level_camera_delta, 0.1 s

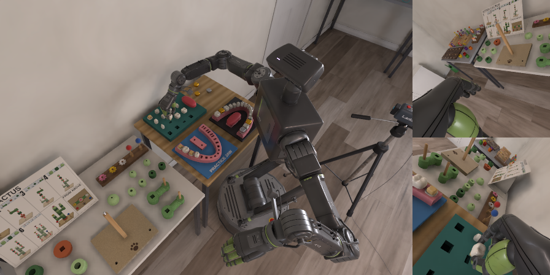R -195 1029 938, 0 100 -1, -65 -1 -76, 10, tips 15 29 124, 15 65 125, 6 43 65, -10 41 58, -21 41 53. L 121 797 186, 0 100 0, 98 0 18, 96, tips 15 12 123, 21 -106 124, 4 -106 125, -13 -107 122, -28 -104 102. Base. Camera 1124, 1 80 61, 100 -1 0

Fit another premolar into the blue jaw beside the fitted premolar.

R525481468500492500490t501508498i501492498m500501498r500500500l500501498 L500500500500500500500 B500500500
